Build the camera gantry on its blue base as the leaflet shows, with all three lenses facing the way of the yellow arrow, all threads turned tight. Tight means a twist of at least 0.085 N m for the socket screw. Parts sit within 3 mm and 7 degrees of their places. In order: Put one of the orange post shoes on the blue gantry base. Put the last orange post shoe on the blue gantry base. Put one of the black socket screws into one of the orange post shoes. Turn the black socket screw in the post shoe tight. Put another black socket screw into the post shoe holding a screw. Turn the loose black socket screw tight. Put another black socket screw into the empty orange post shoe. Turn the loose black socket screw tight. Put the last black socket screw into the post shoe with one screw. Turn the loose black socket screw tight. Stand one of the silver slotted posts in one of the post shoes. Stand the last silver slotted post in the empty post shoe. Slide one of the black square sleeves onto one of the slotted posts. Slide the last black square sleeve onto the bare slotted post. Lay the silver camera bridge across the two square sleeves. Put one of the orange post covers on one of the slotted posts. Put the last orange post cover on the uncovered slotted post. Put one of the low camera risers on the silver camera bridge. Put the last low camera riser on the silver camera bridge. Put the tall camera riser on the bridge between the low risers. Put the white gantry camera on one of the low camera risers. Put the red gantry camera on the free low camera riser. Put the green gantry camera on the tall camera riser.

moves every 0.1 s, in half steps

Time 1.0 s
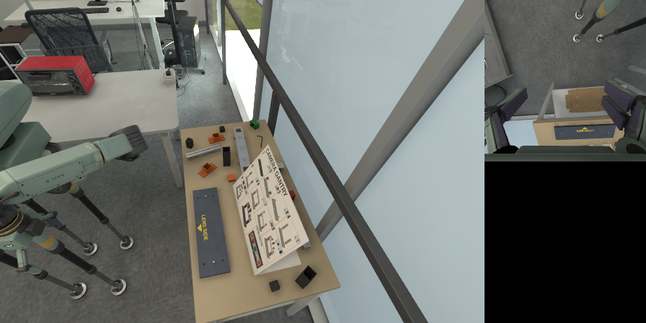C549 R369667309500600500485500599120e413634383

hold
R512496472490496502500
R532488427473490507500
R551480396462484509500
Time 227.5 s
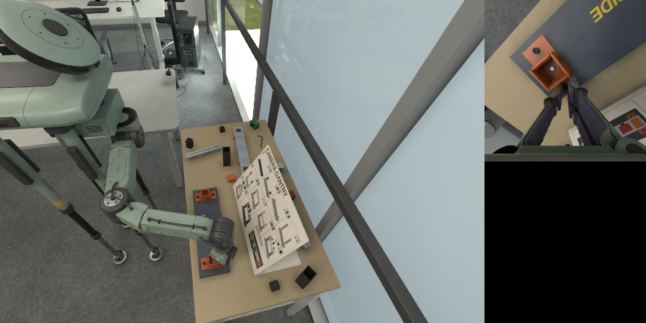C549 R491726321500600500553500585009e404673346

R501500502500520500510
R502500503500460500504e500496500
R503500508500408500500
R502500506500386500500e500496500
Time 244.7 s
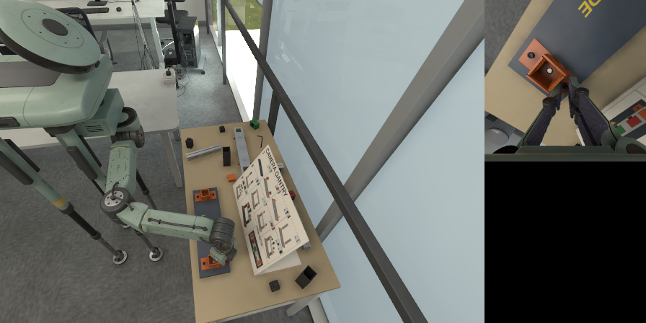C549 R491726321500600500549500587014e405673346

R502500506500388500500
R502500506500400500488e500498500
R501500502500482500500
R500500497502570499500
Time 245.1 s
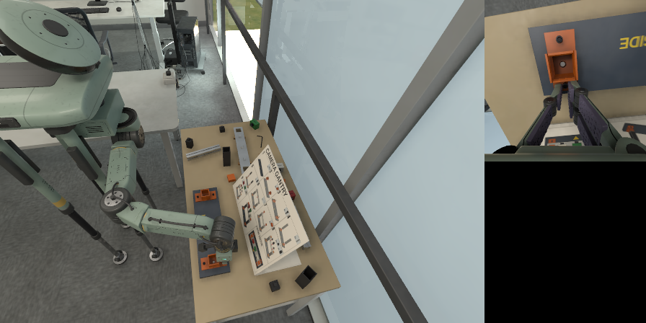C549 R491726322500600500497500600009e405673346

R499500496502608499500e500496500
R498500497500608500500
R499500498500568500500
R500500500500520500510
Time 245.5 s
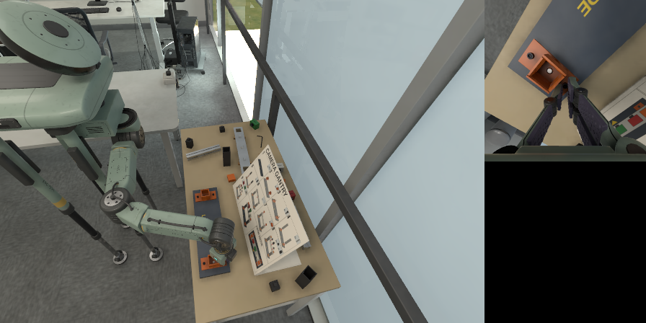C549 R491726321500600500558500581009e404673346

R501500504500458500504
R503500508500408500500e500498500
R501500509500386500500e502498499
R501500509500396500495
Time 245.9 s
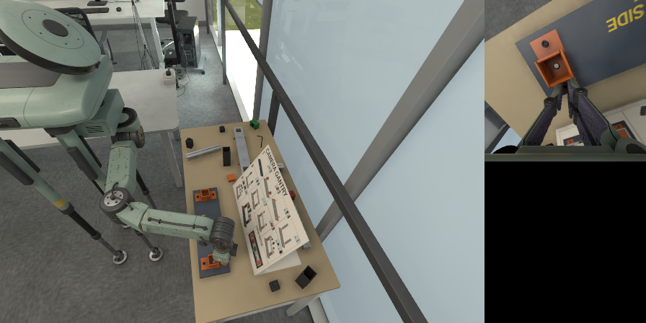C549 R491726322500600500511500599008e404673346

R500500503501480502500
R500500497503568500500e501494502
R499500496502606499500
R498500497500606500500
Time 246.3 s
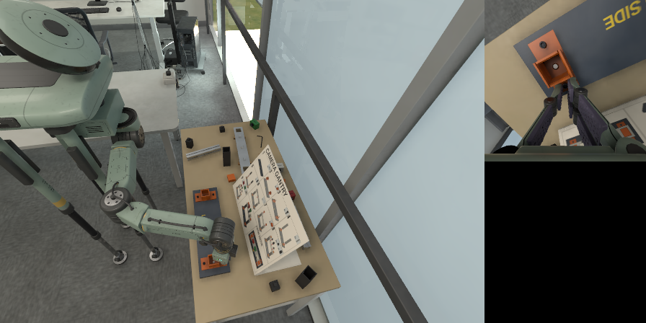C549 R491726321500600500536500593008e404672346

R499500498500568500500
R500500500500518500510
R501500504500458500504e500494500
R503500508500408500500
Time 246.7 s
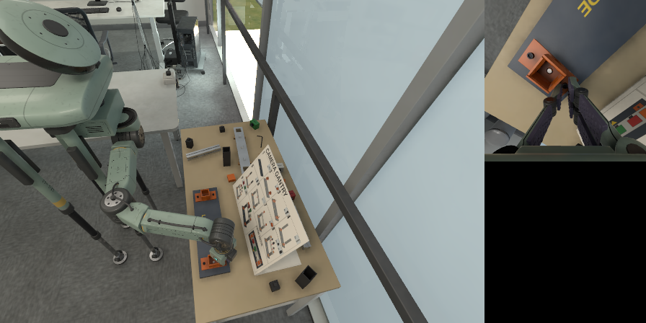C549 R491726321500600500551500586012e404673346

R502498506500386500500
R502498506500390500500e500502500
R501500504500430500500
R500500500500474500500
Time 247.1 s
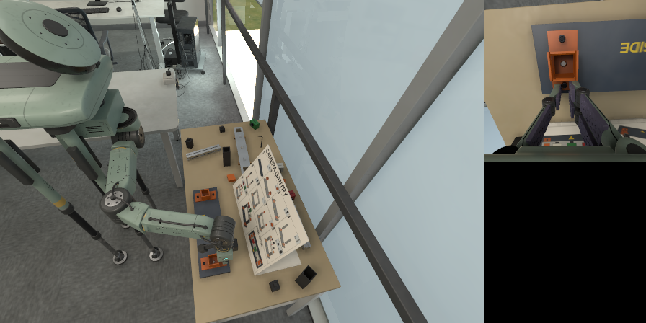C549 R491726323500600500481500598013e404673346

hold
R500502500
R500500500500506500487
R499500498500526500500
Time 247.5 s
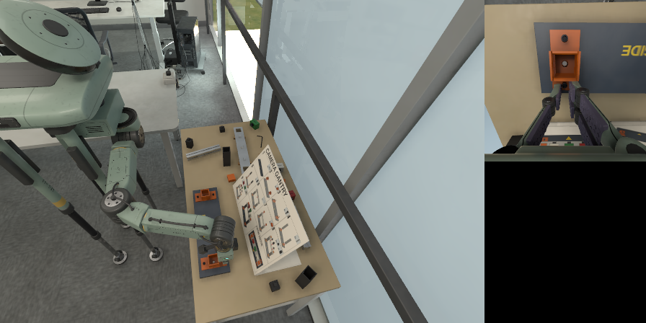C549 R491726323500600500479500598013e405673346

R499500496500548500500e497496500
R499500498500558500500
R499500498500564500500
R498500497500580500500e496496501
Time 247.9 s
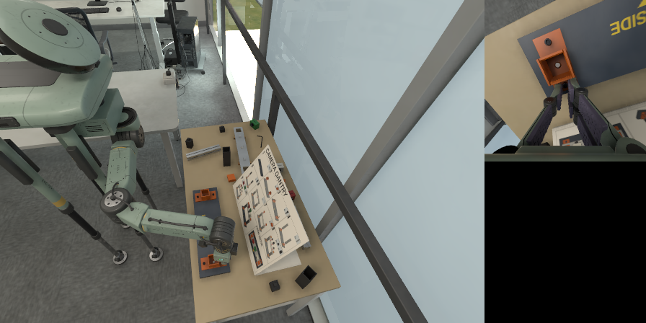C549 R491726322500600500521500598009e405673346

R498500497500594500500
R496500498500564500500
R498500501500520500510
R501500504500458500503
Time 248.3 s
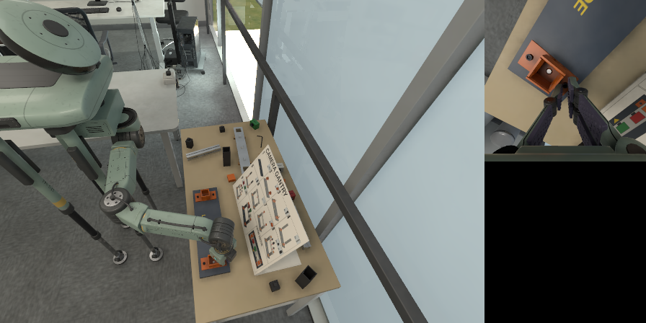C549 R491726321500600500561500579009e404673346

R502500506501406502500e501496502
R501500509501384502500
R500500507500396500494
R500500503500478500488e497500500
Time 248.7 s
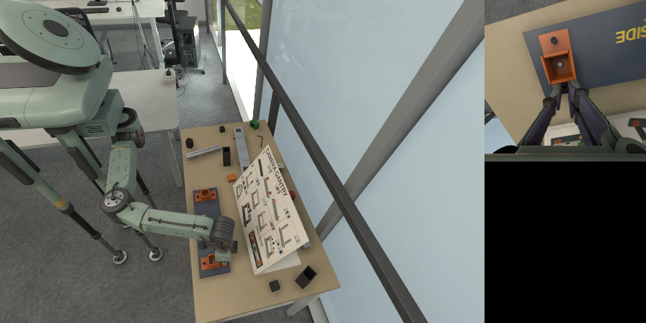C549 R491726322500600500493500600010e404673346

R500500497500568500500
R499500496500606500500e503494500
R498500497502604499500
R499500498502568499500
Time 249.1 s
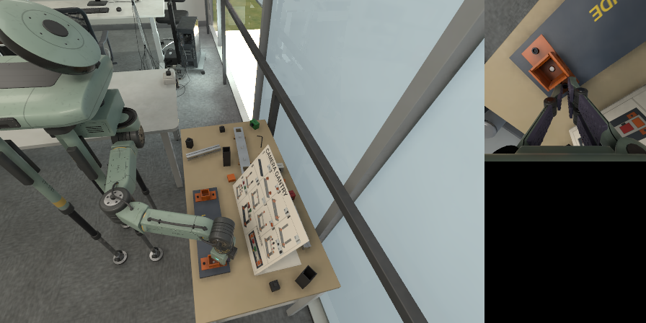C549 R491726321500600500553500585009e404672346

R500500500500520500510
R502500503500456500504
R502500506500406500500e504496499
R503500508500386500500
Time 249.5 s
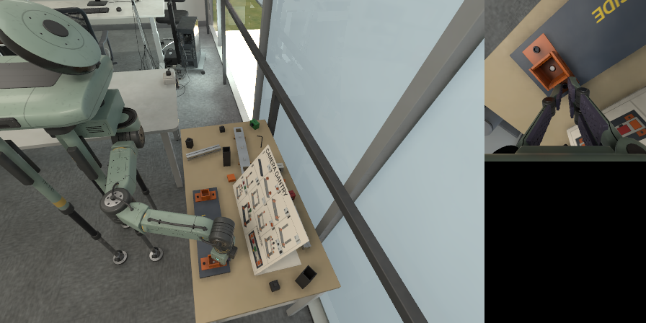C549 R491726321500600500531500595012e404673346

R500500507500400500494
R500502500500482500488e502498499
R500500497500570500500
R499500496502608499500e500496500
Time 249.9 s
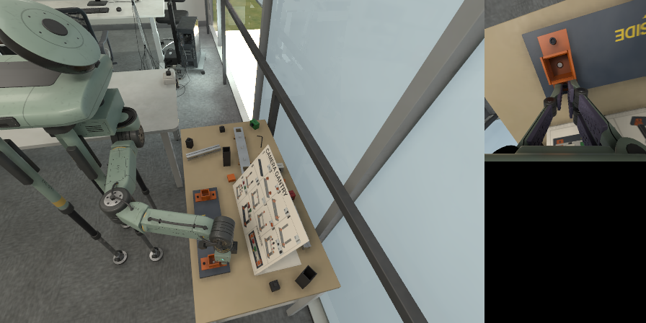C549 R491726322500600500515501599009e404673346

R498500494502608499500
R498500497500568500500
R500500500500520500510
R502500503500458500504
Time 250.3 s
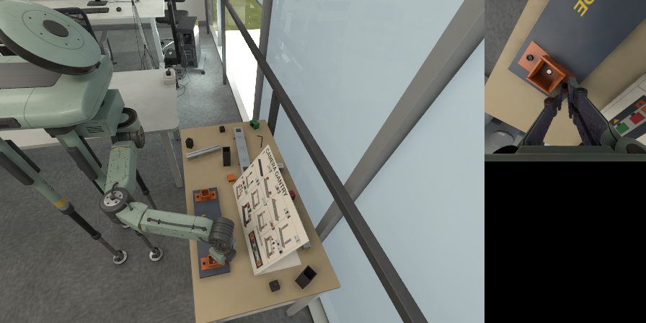C549 R491726321500600500561500579008e404673346

R503500505500408500500e503498500
R502502506500388500500
R502502506500398500488
R500500500500480500500e500500500
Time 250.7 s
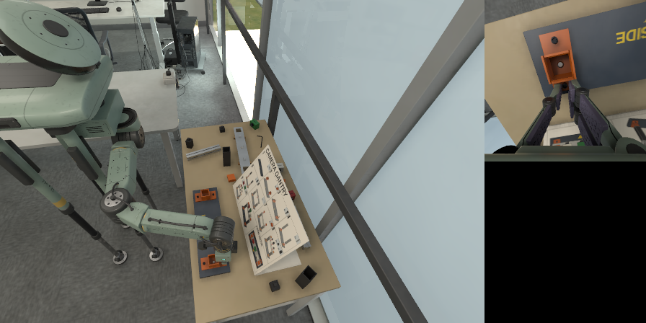C549 R491726322500600500492500600010e404673346

R500500497500570500500
R499500496500608500500e500496500
R498500497500608500500
R498500497500570500500
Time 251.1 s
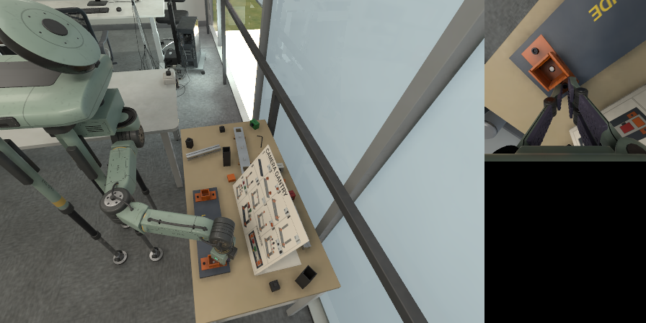C549 R491726321500600500554500584009e404673346

R500500500500518500510
R502500503500458500503e498494501
R502500506500406500500
R503500508500386500500e500498500
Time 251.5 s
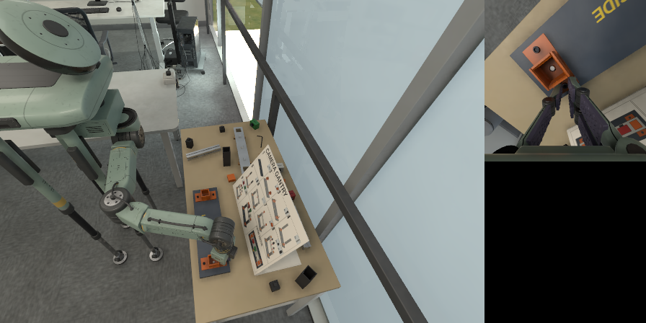C549 R491726322500600500531500595012e404673346

R502500506500400500494
R500498500500482500488
R500498497502568499500e500500500
R499498496502608499500
